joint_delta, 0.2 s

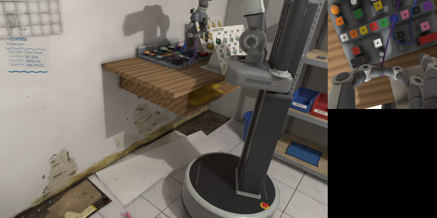R joints 16 14 -40 114 7 50 58, 399 -398 1048, 20 -14 -97, -75 -66 -6, 0, tips 0 -12 158, 30 95 177, 0 6 162, -30 96 176. Torso joints 754. Base. Camera 218 1287 1351, 18 -87 -45, -97 -23 7

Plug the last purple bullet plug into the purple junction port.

R480498493504486502547500t500506497i500501500m500486491r500500500 B500500500
